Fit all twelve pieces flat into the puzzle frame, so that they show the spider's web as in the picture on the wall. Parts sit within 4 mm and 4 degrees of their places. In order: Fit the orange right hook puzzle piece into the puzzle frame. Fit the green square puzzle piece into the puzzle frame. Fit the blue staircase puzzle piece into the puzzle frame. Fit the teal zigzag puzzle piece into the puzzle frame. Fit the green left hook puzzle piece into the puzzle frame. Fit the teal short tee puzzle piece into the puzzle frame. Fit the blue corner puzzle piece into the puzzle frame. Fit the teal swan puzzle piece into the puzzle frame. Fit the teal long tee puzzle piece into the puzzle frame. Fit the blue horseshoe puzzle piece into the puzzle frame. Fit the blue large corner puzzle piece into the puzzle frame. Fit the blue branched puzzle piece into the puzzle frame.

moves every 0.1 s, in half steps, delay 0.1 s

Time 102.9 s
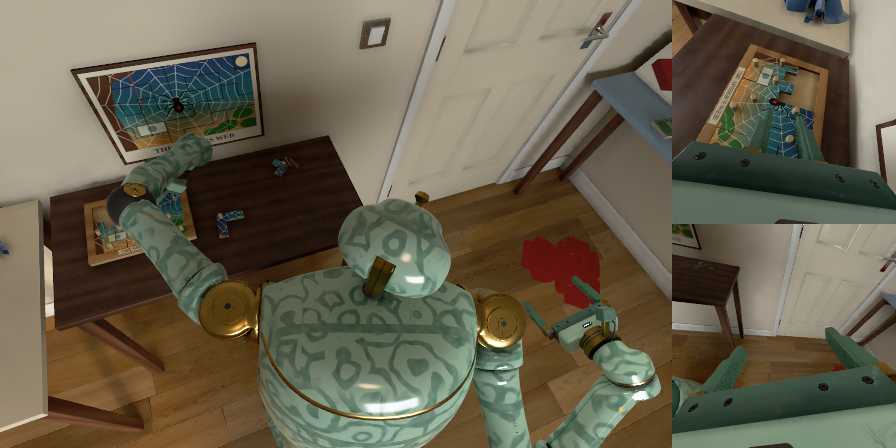C559 R642696338481543588584461537110e608711246 L390738410433566466454500589032e413673364

L602498497498494500500
L604500497498496500500
L602500497498496500500
L602504497498494500500
L592514498
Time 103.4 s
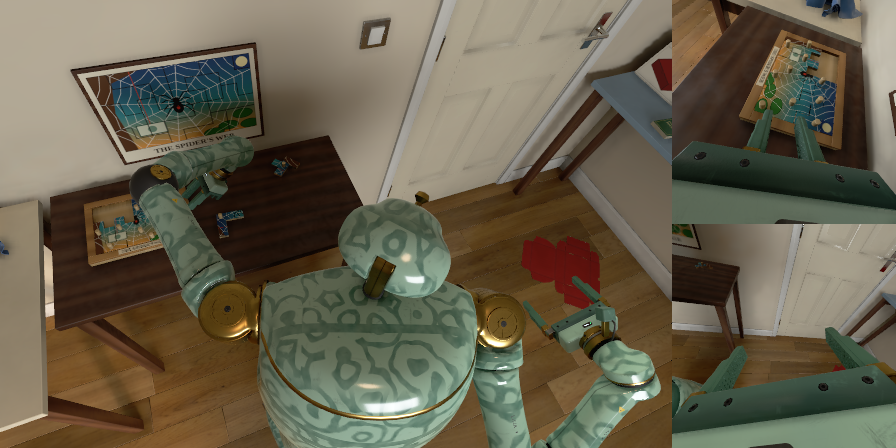C559 R642696338481543588584461537110e608711246 L418738410433565463451500587032e424668373

L580522499500496500500
L557532498
L534536498
L516532498
L506522499
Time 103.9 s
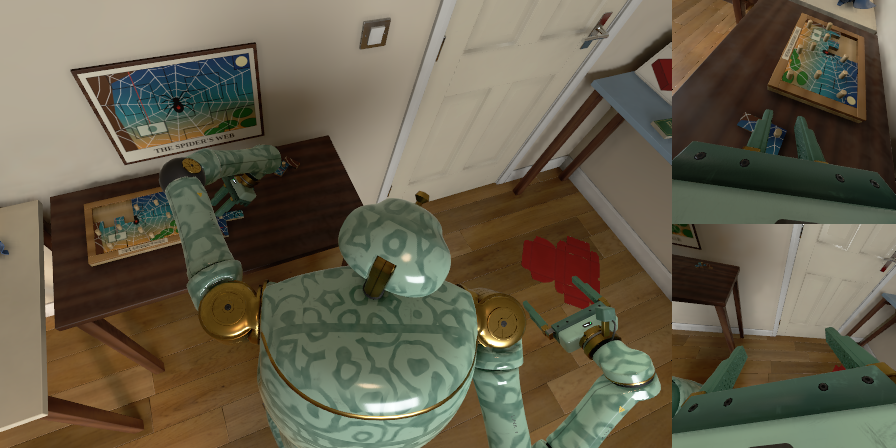C559 R642696338481543588584461538110e608711246 L434746409434564461449500586032e435670381

L502510500
L500504500
hold
hold
hold
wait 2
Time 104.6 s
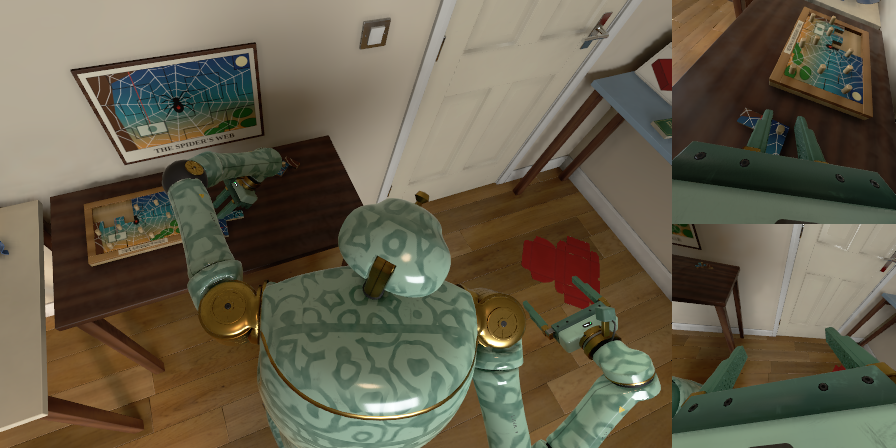C559 R642696338481543588584461538110e608711246 L434748409434564461449500586032e436673381

L500506500
L500516500
L502522500
L502522500500502500500
L500516500
L500508500
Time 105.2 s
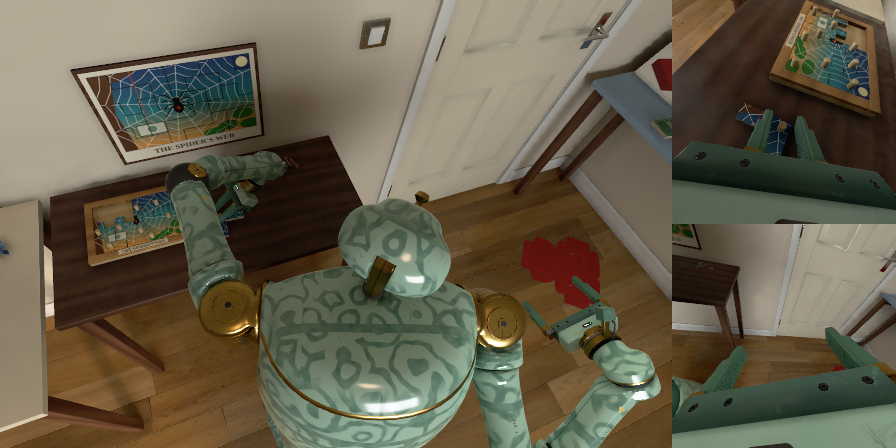C559 R642696338481543588584461538110e608711246 L435752409434564461450500586032e437676381

L500504500
L500502500
hold
hold
L500500498500500500468
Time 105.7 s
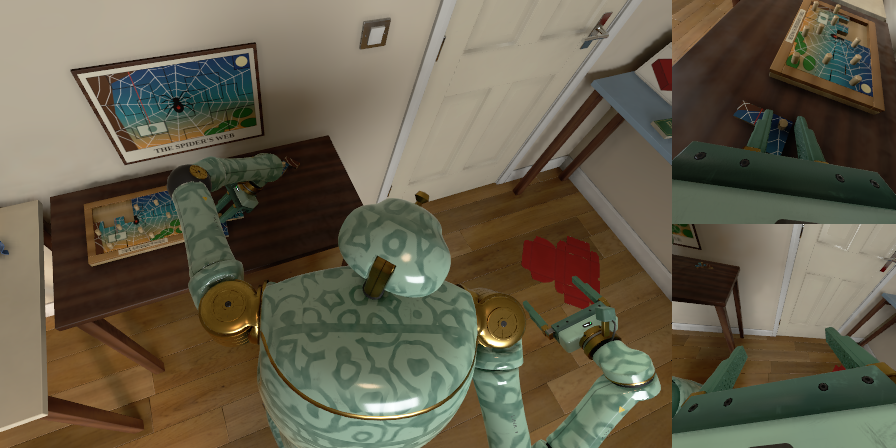C559 R642696338481543588584461538110e608711246 L435754410434564462450500587032e437677382

hold
hold
hold
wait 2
L500486498
L496468499500502500500
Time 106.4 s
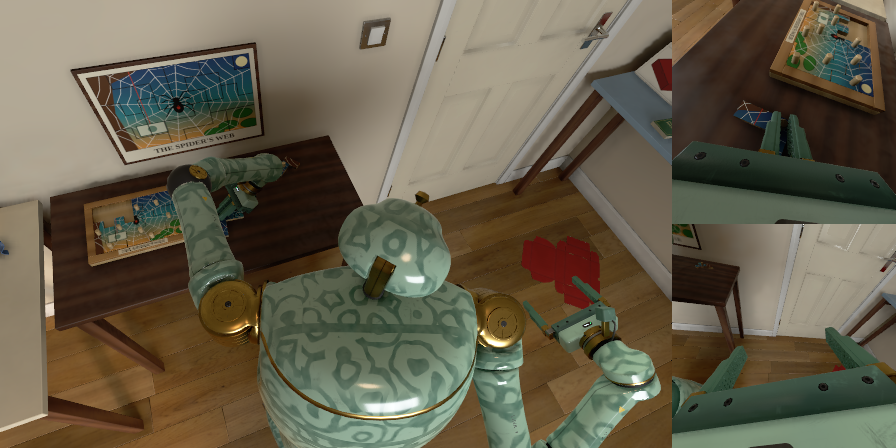C559 R642696338481543588584461538110e608711246 L435753409434564462450500587011e437677382

L484446500500510500500
L468430502500518500500
L444440506500532500500
L423458507498546500500
L416478509498552500500
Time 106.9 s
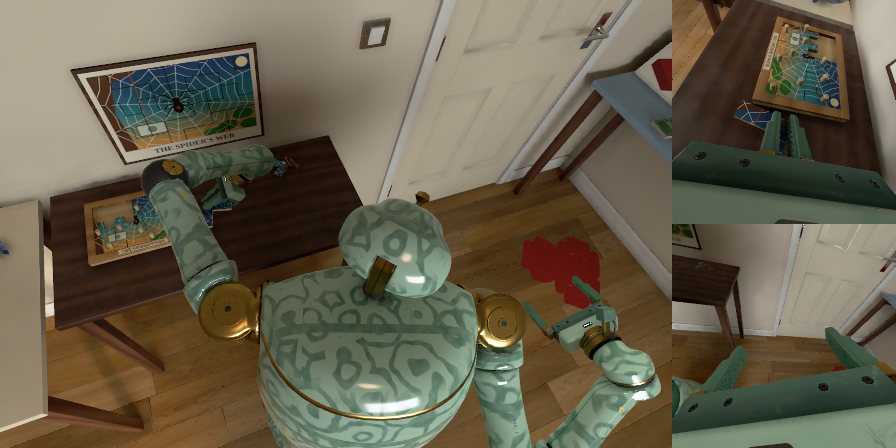C559 R642696338481543588584461538110e608711246 L425739410428565475468500595011e428667376

L416492509500552502500
L416498509502552501500
L414498509502554500500
L414498509500554500500
L416498509500554502500
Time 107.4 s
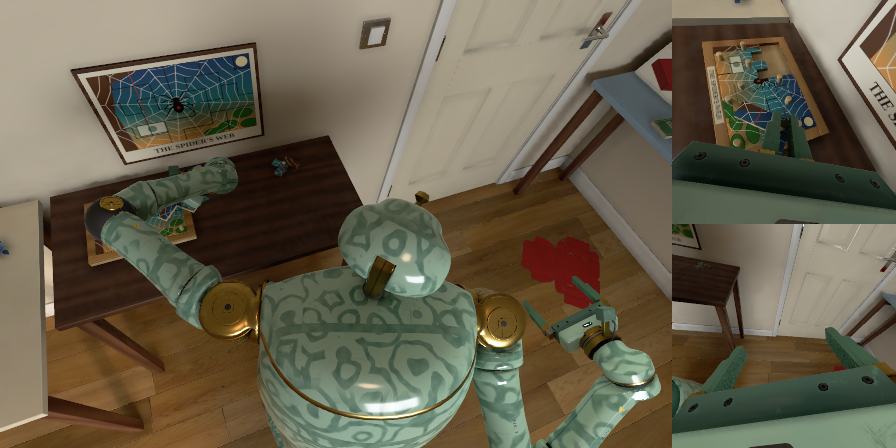C559 R642696338481543588584461538110e608711246 L402737413425565512517501599011e406672355

L418498508502554501500
L415500507502556500500
L418500508502554500500
L419502508500554500500
L426512508500548500500
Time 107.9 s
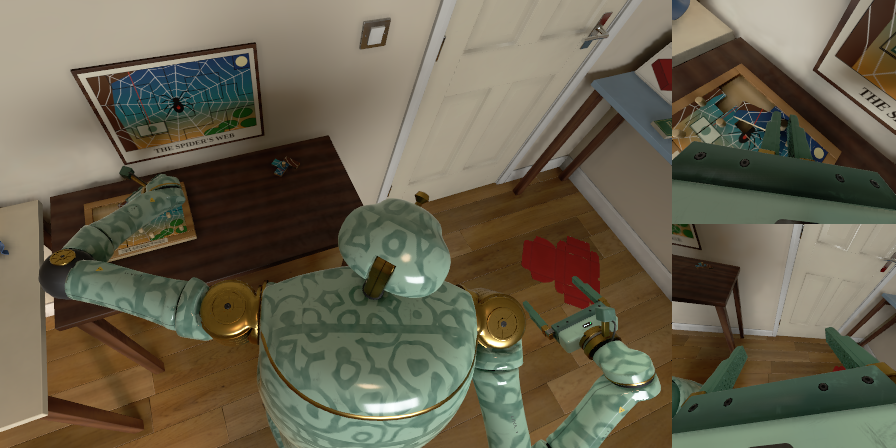C559 R642696337481543588584461538110e608711246 L379737415440565546562501579011e394676327

L435520506502542500500
L453532503502532500500
L473538500502518500500
L488534501500508500500
L496526501
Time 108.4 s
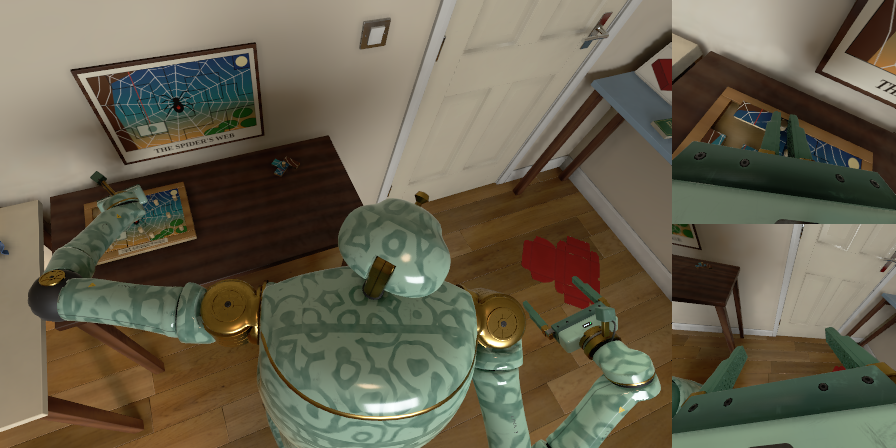C559 R642696338481543588584461538110e608711246 L367745416456565562582501558011e393678317

L500514500
hold
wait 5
L500500500
L500502500
L500504500
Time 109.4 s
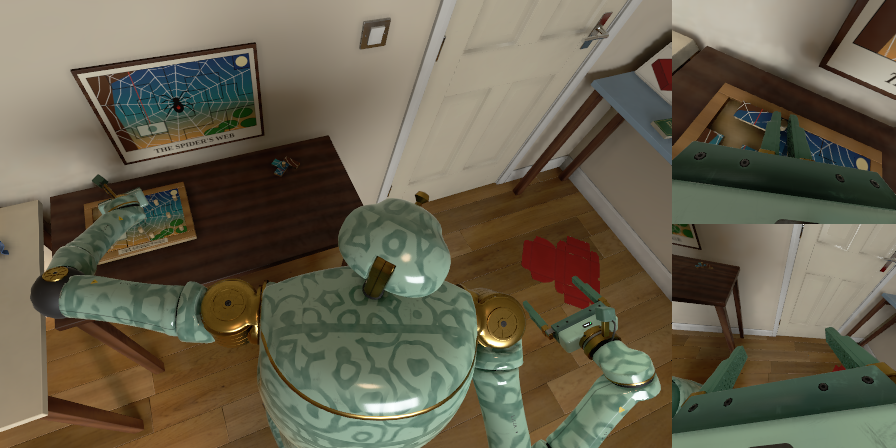C559 R642696338481543588584461538110e608711246 L366747417456565562582501557011e393678319

L500508500
L500510500
L500508500502502500500
L502506500
L502506500
